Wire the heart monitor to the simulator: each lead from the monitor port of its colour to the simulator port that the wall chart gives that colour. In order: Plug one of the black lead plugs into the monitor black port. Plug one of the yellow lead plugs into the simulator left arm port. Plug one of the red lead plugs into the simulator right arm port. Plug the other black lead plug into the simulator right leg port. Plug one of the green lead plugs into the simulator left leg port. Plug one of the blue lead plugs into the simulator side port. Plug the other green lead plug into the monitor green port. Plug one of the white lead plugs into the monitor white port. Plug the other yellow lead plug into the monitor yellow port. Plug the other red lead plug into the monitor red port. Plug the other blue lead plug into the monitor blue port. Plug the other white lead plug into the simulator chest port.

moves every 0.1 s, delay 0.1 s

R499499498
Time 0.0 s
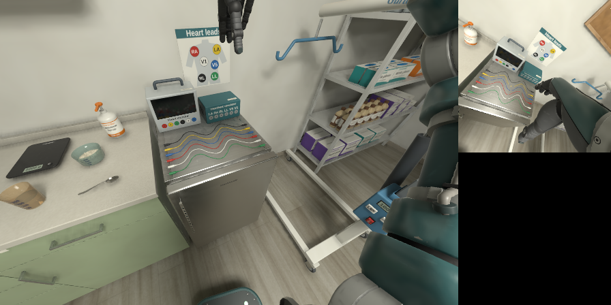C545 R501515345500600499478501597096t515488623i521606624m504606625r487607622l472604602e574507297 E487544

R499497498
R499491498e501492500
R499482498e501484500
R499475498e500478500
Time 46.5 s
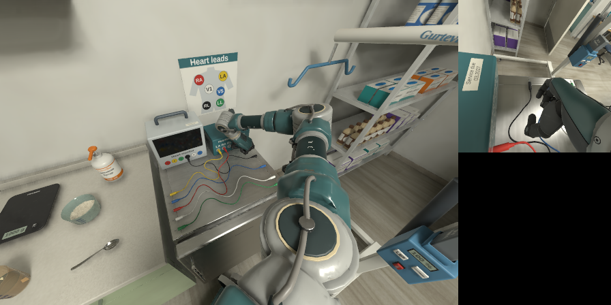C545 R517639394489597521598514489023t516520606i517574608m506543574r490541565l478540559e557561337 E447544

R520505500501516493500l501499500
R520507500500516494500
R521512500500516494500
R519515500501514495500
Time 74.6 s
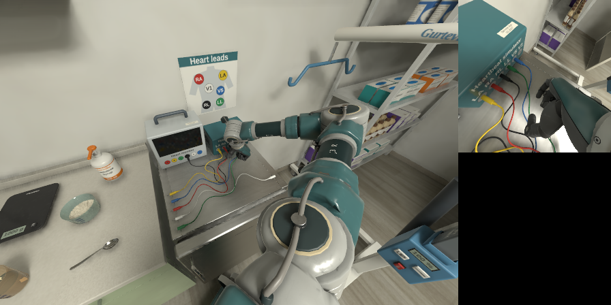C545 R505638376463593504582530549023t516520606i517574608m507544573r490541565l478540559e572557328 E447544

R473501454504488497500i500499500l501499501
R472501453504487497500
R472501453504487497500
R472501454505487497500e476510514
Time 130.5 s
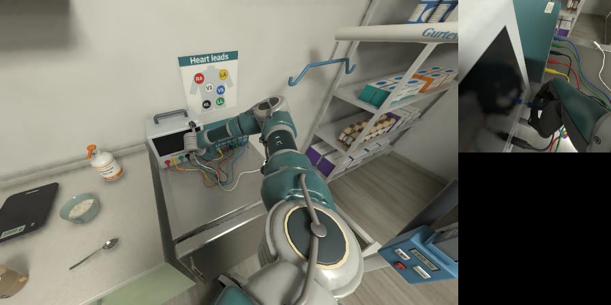C545 R463647391453582532586534538000t516535606i519555609m507545563r489543556l478542551e532559344 E447544

R495497507
R496497506
Rt504516491
hold
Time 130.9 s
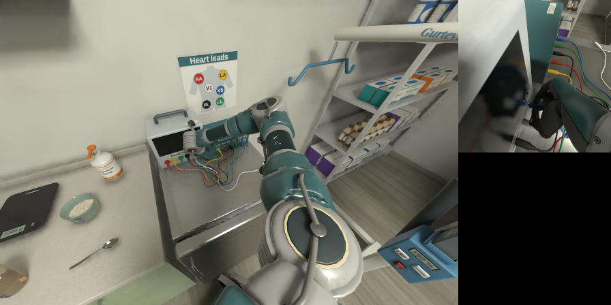C545 R462647393453582532586534538000t514535606i519555609m507545563r489543556l478542551e530560345 E447544

hold
R498497504t506518490i505480483
R497497505i505479483
Rt506518489
hold
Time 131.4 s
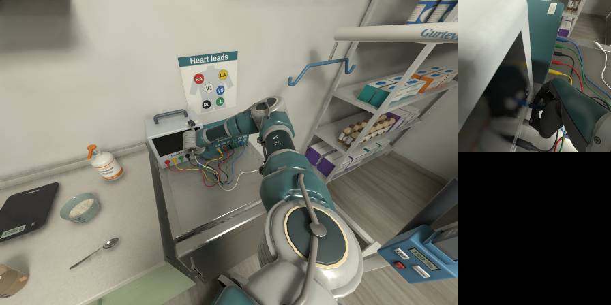C545 R462647393453582532586534538000t514535606i519555609m507545563r489543556l478542551e530560345 E447544

R498497504
hold
R498497503t504514493i504484488
R500497500t501505498i501494497
R501497497t500499500i500501500
R501498496t500498500
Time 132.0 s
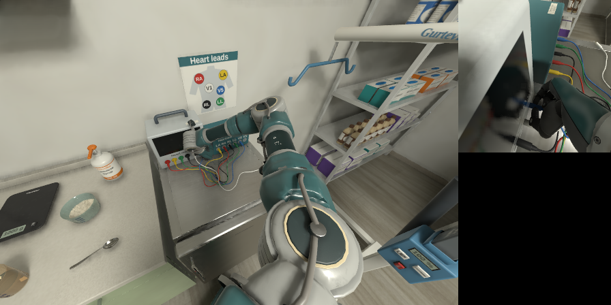C545 R462647393453582532586534538000t515535606i519555609m507545563r489543556l478542551e531560345 E447544

R502496496t500498500i500502500
R504486491t500497500i500502499
R509475484t500494501i499507499m500499502r500499501l500499501
R521475476t501490501i499512499m500499506r500499502e529489496
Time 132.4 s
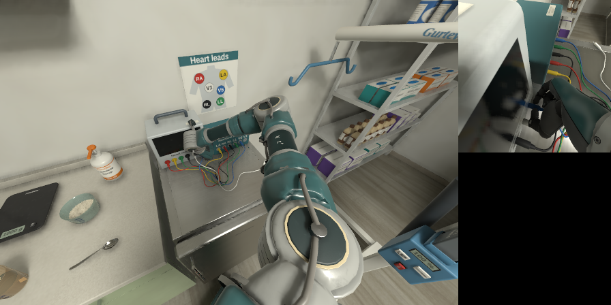C545 R463644391453582532586534539004t515533606i518557609m507545563r489543556l478542551e533559344 E447544

R534484472500501499500t501489501i498515499m500498507r500498506l501498505
R543493474498504498500t502491501m500499507r500499504l501499504
R547498478497508497500t501497499m499500506r500499507l501499506
R548499481496512495500i500501500
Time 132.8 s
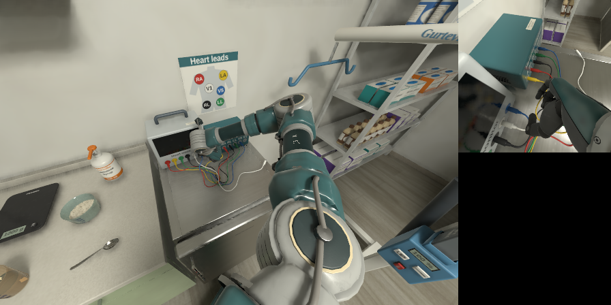C545 R478637380455583533588533535023t516520607i517573607m507543571r490541561l478540555e551557340 E447544

R548500482495515494500r500499504l501499504
R546500483495516493500m500500501l500500502
R546501484495517493500l500500501
R544501485494517493500r500500501
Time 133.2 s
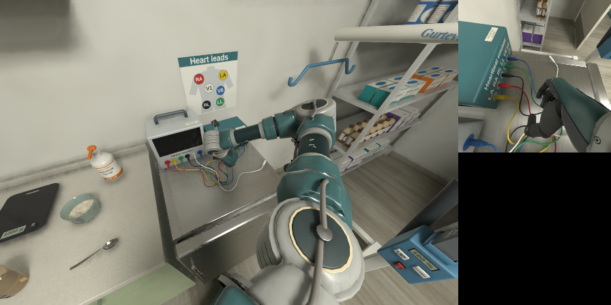C545 R496638374468588535595528516023t516521606i517573607m506543574r490540565l479539559e559557336 E447544

R543501486494517493500
R541501486494517493500
R542502486494517492500
R544503485494517492500
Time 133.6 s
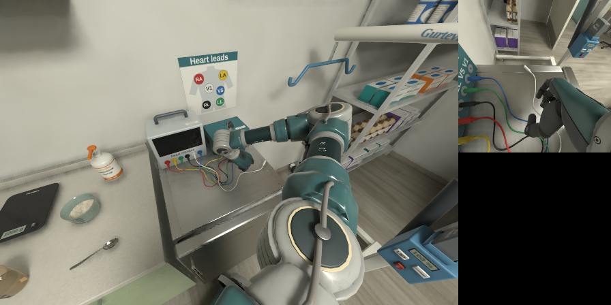C545 R514638368485593533598519491023t516521606i517573607m506543574r490540566l478539559e567558332 E447544

R545505485495516493500
R546507485495516494500
R547509485495515494500
R543511486496512495500e516503485
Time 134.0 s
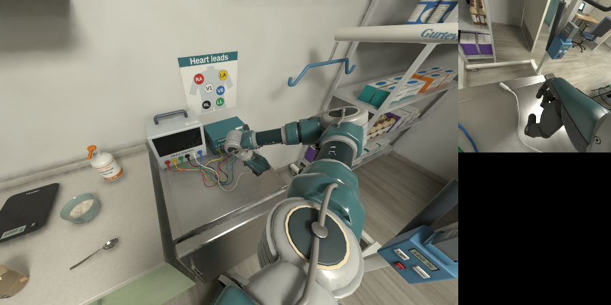C545 R534641362502596527594508467023t516521606i517573607m506543574r490540566l478539559e574558327 E447544

R536512488497509496500
R520508492
R507502496
R500499499500500499500
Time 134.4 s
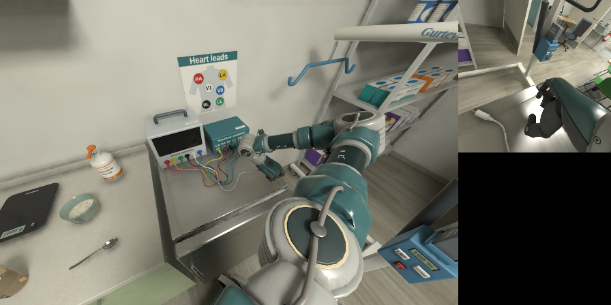C545 R549645357510597522589501454023t516521606i517573607m506543574r490540566l478539559e580558322 E447544

hold
R499499501500499500500
R498496509500493500500
R497492518500487500500
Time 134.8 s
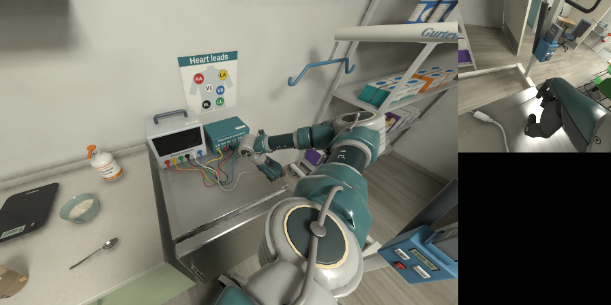C545 R549644358511597522589500455023t516521606i517573607m506543574r490540566l478539559e580558322 E447544

R496491521500483499500
R497492519501481499500
R497493518501481500500
R497494517500481500500
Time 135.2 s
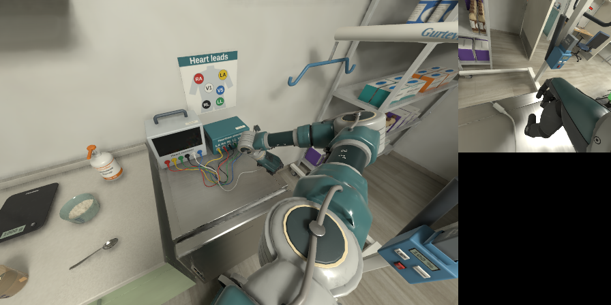C545 R547641367506597524598499479023t516521606i517573607m506543574r490540566l478539559e580558322 E447544

R497496518500481500500
R497500519500481500500
R497508518501482500500
R497514516501483500500
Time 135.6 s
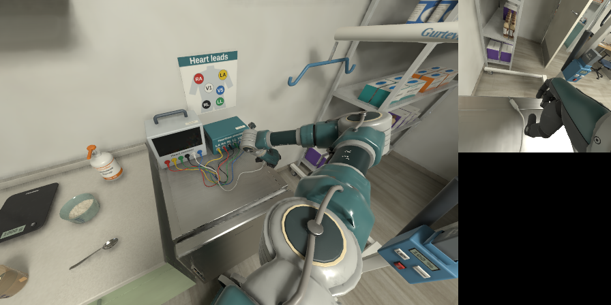C545 R546641375499597524600500506023t516521606i517573607m506543574r490540566l478539559e581557321 E447544

R498511509500489499500
hold
R500499499501500500500
R500499498
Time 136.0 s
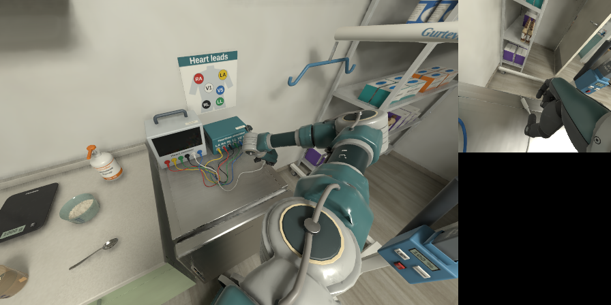C545 R545645379497597523598499519023t516521606i517573607m506543574r490540566l478539559e580557322 E447544

hold
R501502500t501503500i500497500
R506512509t501505500i501495500
R510522517500501501500
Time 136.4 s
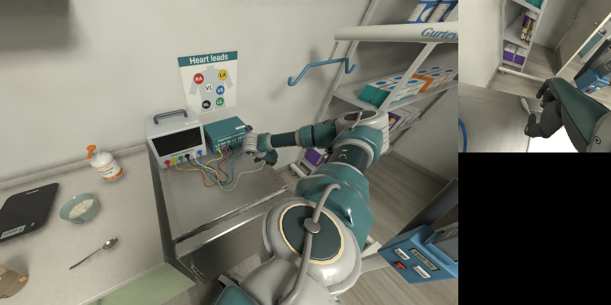C545 R545645379496597524598499519022t516521606i517573607m506543574r490540566l478539559e580557322 E447544

R508526515i500495500
R504523507t500502500i500495500
R501513500i500495500
Rt500502500i500495500
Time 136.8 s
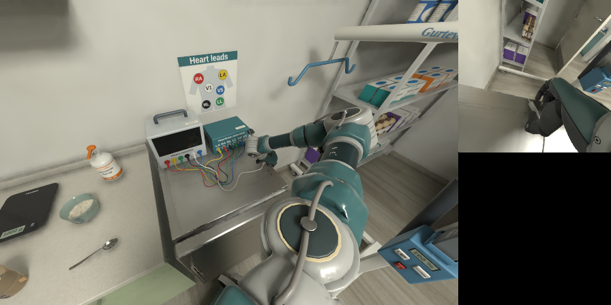C545 R548655384496597524598500518014t517526606i517566608m506543574r490540566l478539559e575558326 E447544

Rt501503500i501495500
Rt501504500i501495500
Rt500504500i500495500
Rt500504500i500495500
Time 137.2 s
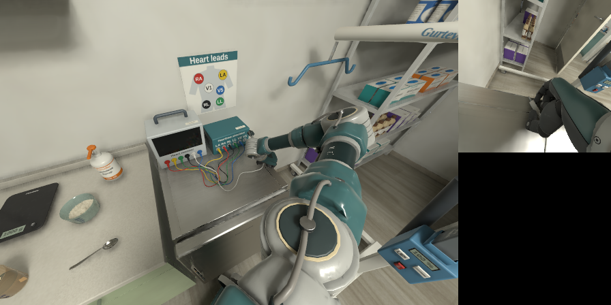C545 R548656384496597524598500518008t518529606i518561608m506543574r490540566l478539559e574558327 E447544

R500499499i501495500
Rt500502499i500497498
Rt501510495i502490494m500500498r500500497l501500498
Rt502517490i503485488m500500497
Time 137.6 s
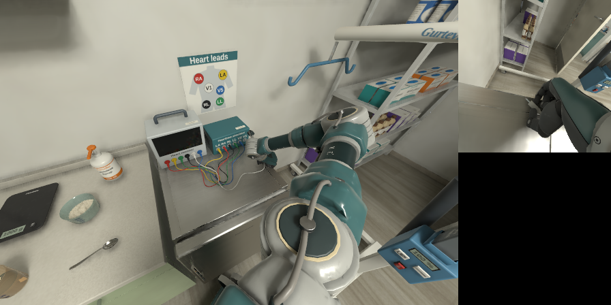C545 R548656385496597524598500518003t517532606i519557608m506543574r490540566l478539559e575558326 E447544

Rt503518490i504484489m500500497l501500497
Rt503519489i504482488m500500497r500500497
Rt502519489m500500497l501500498
Rt501516492i503484490m500500497r500500497l500500498
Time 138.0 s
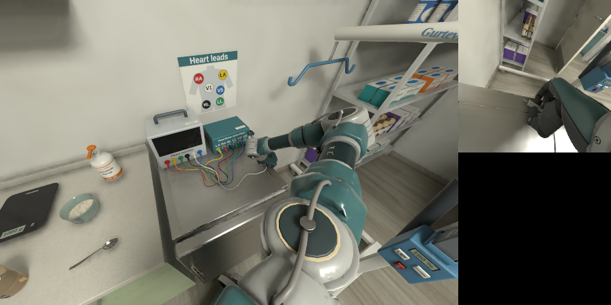C545 R549656385496597524598500518000t518535605i519555607m506543570r490540563l479539557e575558326 E447544

Rt501516491m500500497r500500497l500500498
Rm500500497l500500498
R500496499m500500497r500501497l500501498
R500488499
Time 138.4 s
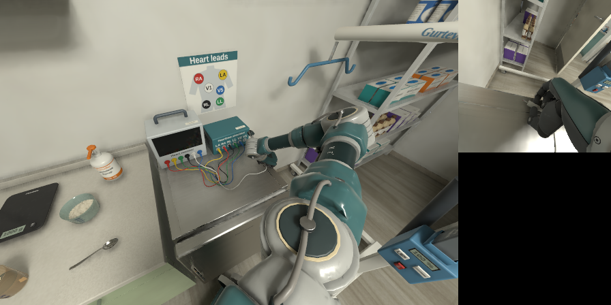C545 R548656385496597524598500518000t518535606i519555608m506543567r490540560l479540554e575558326 E447544

R497482501499498503500m500501498r500501498l500501498
R493481507497494507500
R488484511496491510500
R486489514495489511500i503484488m500501499r500501499l500501499
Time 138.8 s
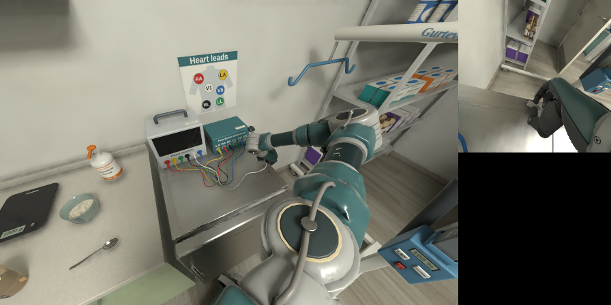C545 R547650386490597522598505521000t518535606i519555608m506544564r490541557l478541552e578557324 E447544

R485494514495489511500t502517490i503483488
R485496514495489512500
R484496514496490511500t503518489i504482487r500502499
R484496515496491510500t503519488i504481486
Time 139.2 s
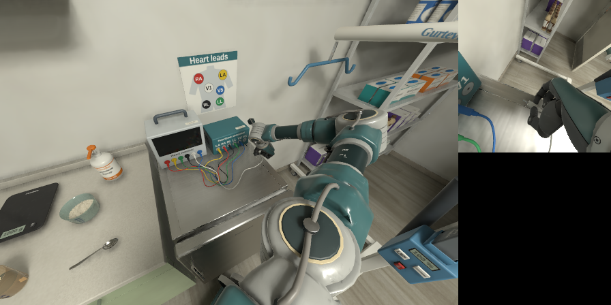C545 R539647392470595510590525536000t518535606i519555608m506545563r490542556l478542551e579557322 E447544

R486497513497492508500
R492498507
hold
hold
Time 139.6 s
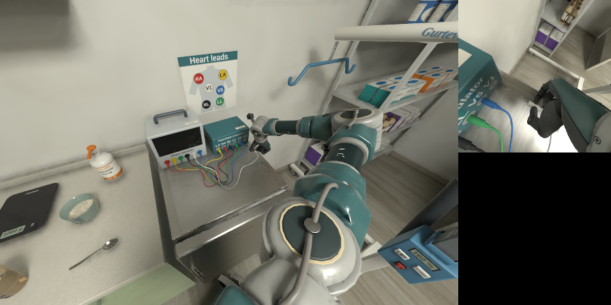C545 R534646397461592504584534543000t518535606i519555608m506545563r490543556l478542551e578557324 E447544

hold
hold
hold
hold
R492499515
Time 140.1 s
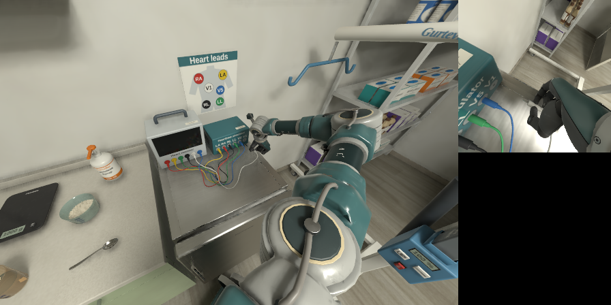C545 R534646397461592504584534543000t518535606i519555608m506545563r490543556l478542551e578557324 E447544

R484500532501500501500
R480500538
R483500532
R489498520
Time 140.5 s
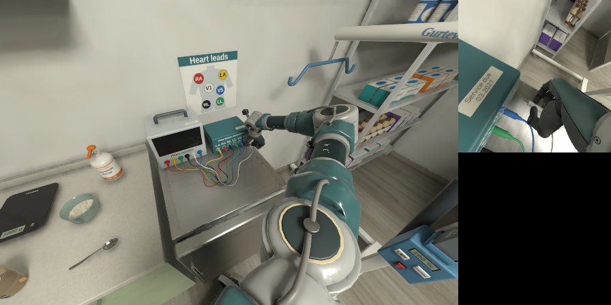C545 R528647409460591504583535543000t518535606i519555608m506545563r490543556l478542551e569558330 E447544

R494498510
hold
R500498500
hold
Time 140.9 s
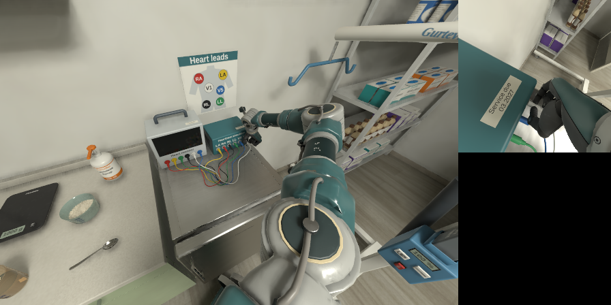C545 R526647414460592504583534543000t518535606i519555608m506545563r490543556l478542551e563559334 E447544

hold
R498498503500502500500
R495498506500503500500t503517489i504482486
R494498508
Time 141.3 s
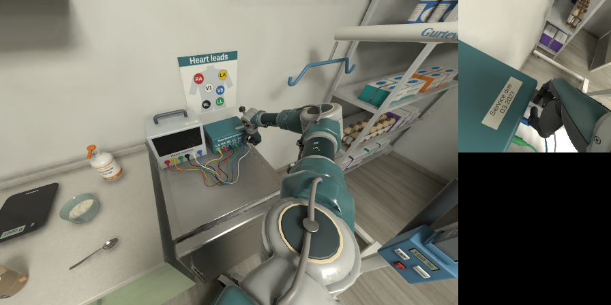C545 R525646415460592505584534542000t517535606i519555608m506545563r490543556l478542551e562560335 E447544

R494498508500501500500
R495498507t504516490i504483487
hold
hold
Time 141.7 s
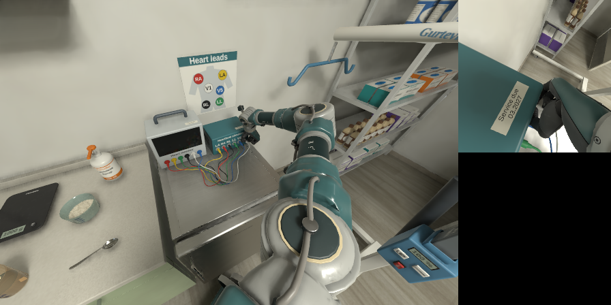C545 R524646417461592505585534540000t516535606i519555608m506545563r490543556l478542551e559560337 E447544

hold
R498499499t502508496i502491494
R500499496t500500501i500499500
Rt500499500i500501500
R500497496t500498500i500502500
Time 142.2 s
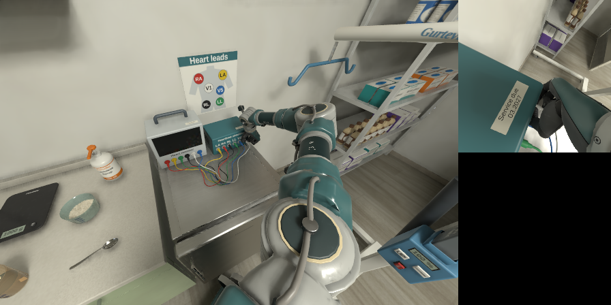C545 R525646417460592506585534540000t516535606i519555608m506545563r490543556l478542551e560560336 E447544

R501487492t500497500i500502500
R505476485t500497500i500502499
R512472474502500498500t500492500i499509498m500499504r500498504l500499503
R518476464504501496500t500488501i498514499m500500506r500499503
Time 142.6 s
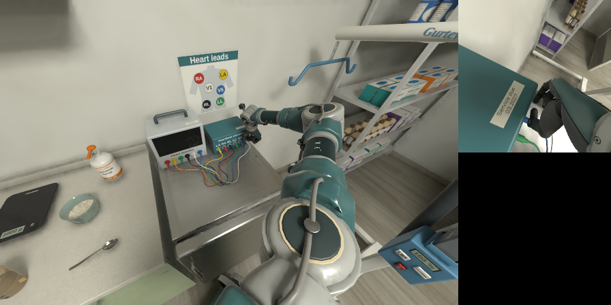C545 R526640412461592505585534541005t516532606i518559608m506545563r490543556l478542551e568558331 E447544

R519480461507501493500t500489501i498513500m500500506r500498507l501498506
R517483462510501490500t500494500m500500506r500499504l500499503
R515485464512501488500m500499505r500500504l500500503
R514486465512501488500m500499504r500500502l500500502
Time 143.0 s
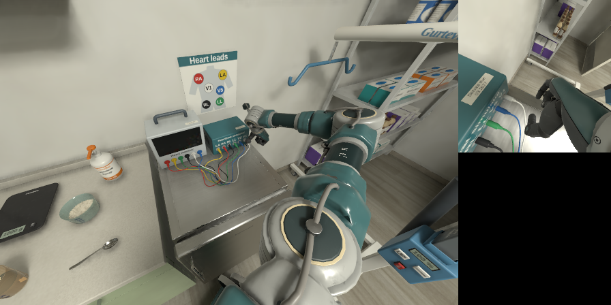C545 R534632398472594517589519543024t516520606i516573608m506544571r490541562l478540556e581556321 E447544

R514486466511501490500r500500502e520501480
R513487470508501493500m500500501e518502481
R508491481505501496500r500500502l501500501
Rr500499501
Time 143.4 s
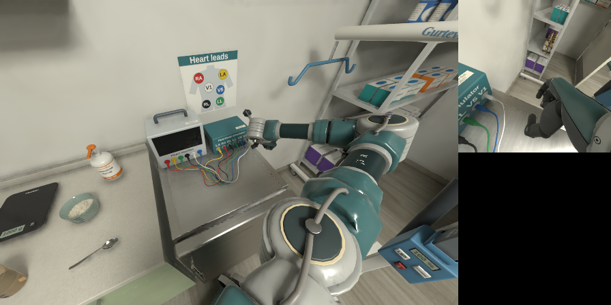C545 R539627387484594530590502543023t516520606i516573608m506544574r490541564l478540558e587556314 E447544

Rr500499501
Rr500499501l500499501
hold
hold
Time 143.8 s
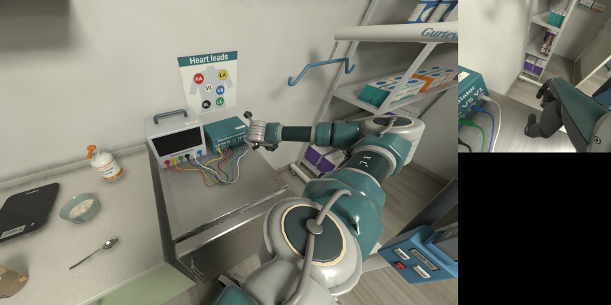C545 R540626385485594532591500542023t516520606i516573608m506544574r490540566l479539559e588556313 E447544

hold
hold
hold
hold
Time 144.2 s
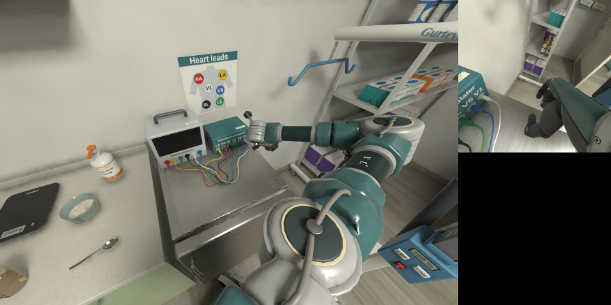C545 R540626385485594532591500542023t516520606i516573608m506544574r490540566l478539560e588556313 E447544

hold
hold
hold
hold
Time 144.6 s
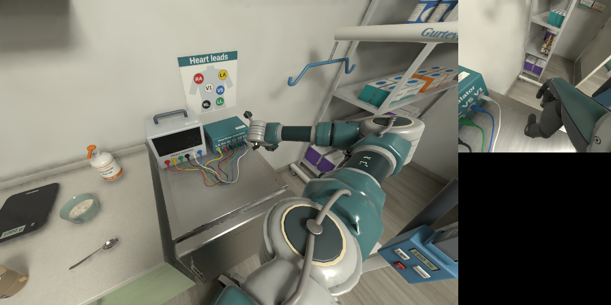C545 R540626385485594532591500542023t516520606i516573608m506544574r490540566l478539560e588556313 E447544

done
